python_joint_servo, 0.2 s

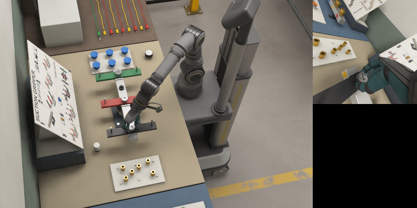R joints -2 2 38 103 -14 41 22, 418 280 939, -1 0 -100, 90 43 -1, 23, tips 14 22 104, 20 57 105, 5 58 106. Torso joints 391. Base. Camera 602 1211 2491, -17 -54 -82, -97 23 5
arm.servo_j([-0.035, 0.032, 0.664, 1.797, -0.248, 0.714, 0.389])
arm.gripper.move(0.023)
arm.move_thumb(0.014, 0.022, 0.104)
arm.move_index(0.020, 0.057, 0.105)
arm.move_middle(0.005, 0.058, 0.106)
torso.move(0.391)
base.move(0.000, 0.000, 0.000)

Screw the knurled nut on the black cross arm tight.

arm.servo_j([-0.215, 0.155, 0.676, 1.683, -0.719, 1.058, 1.239])
arm.gripper.move(0.008)
arm.move_thumb(0.014, 0.032, 0.102)
arm.move_index(0.019, 0.051, 0.104)
arm.move_middle(0.005, 0.050, 0.103)
